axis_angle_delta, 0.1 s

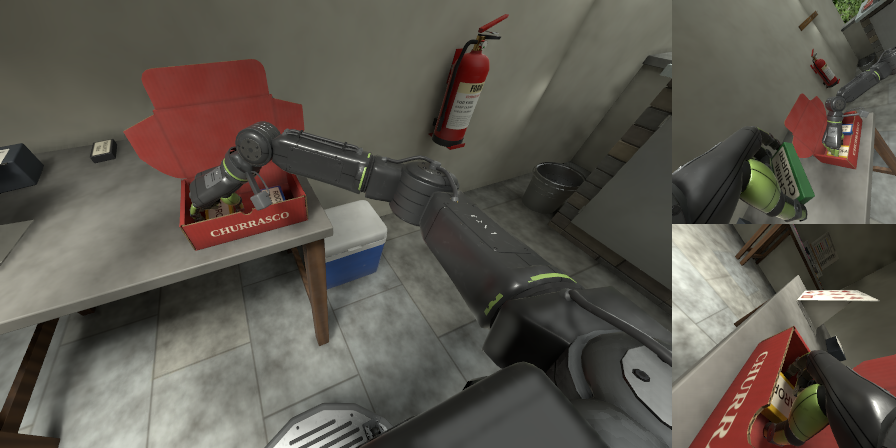R 587 59 21, 34 8 -94, 1 100 9, 45, tips 15 5 124, 15 87 126, 6 44 74, -10 41 65, -21 39 59. L 437 281 369, 28 -16 -95, -67 67 -31, 55, tips 15 0 126, 15 -95 126, 6 -45 63, -10 -43 56, -22 -42 51. Base. Camera 97 -28 425, 65 -26 -72, -38 -93 0

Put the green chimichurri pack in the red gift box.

right position: 0.0 0.0 0.0; rotation: 1.00 -0.02 -0.02 0.1; gripper: 3.1; thumb: 0.1 1.2 0.0; index: 0.1 -1.1 0.0; middle: 0.0 0.0 -0.3; ring: 0.0 0.0 -0.3; little: 0.0 0.0 -0.3
left position: 0.0 0.0 0.0; gripper: 4.1; thumb: 0.0 -1.0 0.1; index: 0.0 0.8 0.2; middle: 0.0 0.0 0.0; ring: 0.0 0.0 0.0; little: 0.0 0.0 0.0
base: 0.0 0.0 0.0
